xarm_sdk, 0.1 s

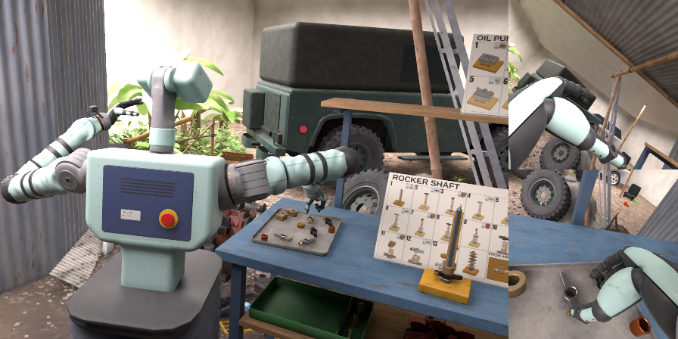R 611 -407 57, 31 24 -92, 60 -80 -1, 29, tips 13 10 104, 13 68 105, 6 36 62. L 483 254 430, 22 -96 15, -89 -26 -37, 81, tips 13 10 103, 18 -89 104, 3 -89 105. Base. Camera -983 -385 633, 96 13 -26, 15 -99 5
right.set_servo_cartesian([611.4, -407.4, 57.4, -179.6, -22.9, 36.6])
right.set_gripper_position(310)
right.move_thumb(13.2, 10.3, 104.4)
right.move_index(12.7, 68.2, 105.1)
right.move_middle(5.6, 36.3, 62.0)
left.set_servo_cartesian([483.2, 254.3, 430.0, -67.9, -66.6, 172.2])
left.set_gripper_position(850)
left.move_thumb(12.7, 10.3, 103.3)
left.move_index(17.8, -89.0, 104.3)
left.move_middle(3.4, -89.5, 105.3)
base.move(0.0, 0.0, 0.0)

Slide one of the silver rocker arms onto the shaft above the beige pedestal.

right.set_servo_cartesian([614.5, -405.0, 57.0, -180.2, -23.3, 38.3])
right.set_gripper_position(313)
right.move_thumb(13.1, 10.4, 104.4)
right.move_index(12.7, 68.0, 105.1)
right.move_middle(5.7, 36.3, 62.1)
left.set_servo_cartesian([482.2, 253.9, 430.0, -67.8, -66.7, 172.1])
base.move(0.1, 0.0, 0.0)
